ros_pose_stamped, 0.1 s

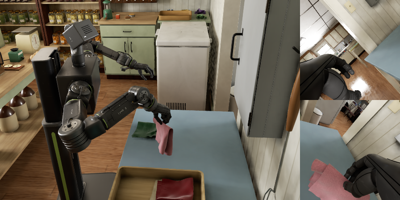R 442 -305 982, 6 3 -100, 93 37 7, 1, tips 13 34 102, 20 49 104, 5 48 104, -8 36 47, -18 35 43. L 406 318 927, 47 -17 -87, -82 28 -50, 34, tips 12 -16 104, 20 -62 106, 5 -63 105, -8 -34 55, -18 -33 50. Base. Camera 357 -1388 1675, 3 88 -47, 100 -5 -3
right_pose: {position: {x: 0.4419, y: -0.3045, z: 0.9818}, orientation: {x: 0.562, y: 0.826, z: 0.028, w: 0.018}}
right_gripper: {position: 0.0014}
right_thumb: {thumb_x: 0.0130, thumb_y: 0.0345, thumb_z: 0.1025}
right_index: {index_x: 0.0197, index_y: 0.0487, index_z: 0.1043}
right_middle: {middle_x: 0.0047, middle_y: 0.0482, middle_z: 0.1037}
right_ring: {ring_x: -0.0085, ring_y: 0.0359, ring_z: 0.0469}
right_little: {little_x: -0.0183, little_y: 0.0353, little_z: 0.0425}
left_pose: {position: {x: 0.4064, y: 0.3185, z: 0.9268}, orientation: {x: -0.562, y: 0.786, z: -0.212, w: 0.149}}
left_gripper: {position: 0.0342}
left_thumb: {thumb_x: 0.0121, thumb_y: -0.0159, thumb_z: 0.1045}
left_index: {index_x: 0.0198, index_y: -0.0625, index_z: 0.1055}
left_middle: {middle_x: 0.0055, middle_y: -0.0629, middle_z: 0.1055}
left_ring: {ring_x: -0.0083, ring_y: -0.0341, ring_z: 0.0549}
left_little: {little_x: -0.0183, little_y: -0.0327, little_z: 0.0497}
base: {forward: 0.0000, left: 0.0000, turn_left: 0.000}

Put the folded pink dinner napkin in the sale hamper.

right_pose: {position: {x: 0.4095, y: -0.3563, z: 0.9831}, orientation: {x: 0.619, y: 0.785, z: 0.012, w: 0.008}}
right_gripper: {position: 0.0001}
right_thumb: {thumb_x: 0.0137, thumb_y: 0.0394, thumb_z: 0.1005}
right_index: {index_x: 0.0192, index_y: 0.0460, index_z: 0.1034}
right_middle: {middle_x: 0.0045, middle_y: 0.0452, middle_z: 0.1023}
right_ring: {ring_x: -0.0087, ring_y: 0.0361, ring_z: 0.0467}
right_little: {little_x: -0.0178, little_y: 0.0349, little_z: 0.0428}
left_pose: {position: {x: 0.4063, y: 0.3186, z: 0.9268}, orientation: {x: -0.562, y: 0.785, z: -0.212, w: 0.149}}
left_gripper: {position: 0.0345}
left_thumb: {thumb_x: 0.0122, thumb_y: -0.0156, thumb_z: 0.1045}
left_index: {index_x: 0.0198, index_y: -0.0630, index_z: 0.1055}
left_middle: {middle_x: 0.0055, middle_y: -0.0629, middle_z: 0.1054}
left_ring: {ring_x: -0.0083, ring_y: -0.0342, ring_z: 0.0547}
left_little: {little_x: -0.0174, little_y: -0.0322, little_z: 0.0499}
base: {forward: 0.0000, left: -0.0001, turn_left: 0.000}
